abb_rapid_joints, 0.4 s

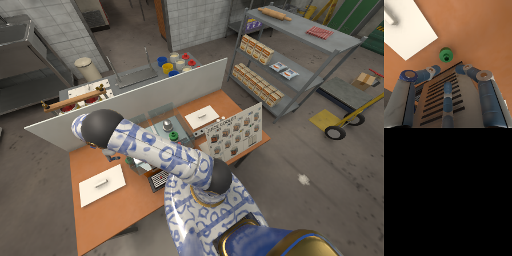R joints -47 54 -10 85 4 45 101, 470 322 133, 2 -11 -99, 46 -88 10, 36, tips 0 -26 146, 22 12 147, -23 13 147. Torso joints 587. Base. Camera 1 117 879, 47 -27 -84, -49 -87 0
MoveAbsJ [-47.5,53.8,-10.3,84.9,4.4,45.1,100.6], vmax, fine, tool0;
g_MoveTo 35.8;
Set_thumb [0.0,-25.8,146.4];
Set_index [22.4,12.5,146.9];
Set_middle [-23.0,12.8,146.9];
Set_torso [587.4];
Set_base [0.0,0.0,0.0];

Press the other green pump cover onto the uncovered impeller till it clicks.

MoveAbsJ [-47.0,57.6,-9.5,84.1,3.9,41.7,98.4], vmax, fine, tool0;
g_MoveTo 36.0;
Set_thumb [0.0,-25.4,146.6];
Set_index [21.9,12.5,146.8];
Set_middle [-22.5,12.5,146.8];
Set_base [0.1,0.2,0.0];
